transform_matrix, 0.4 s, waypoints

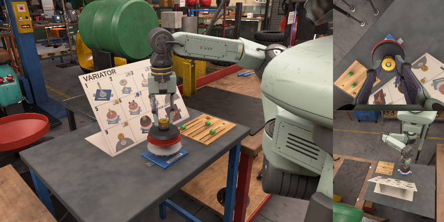R 619 68 144, 0 0 -100, 55 83 0, 32. Camera 11 487 500, 74 -53 -41, -59 -81 -3
matrix: -0.834 0.551 -0.003 0.619 0.551 0.834 0.001 0.068 0.003 0.000 -1.000 0.144; gripper: 0.032

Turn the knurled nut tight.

matrix: -0.043 0.999 -0.001 0.620 0.999 0.043 0.003 0.069 0.003 -0.001 -1.000 0.144; gripper: 0.021
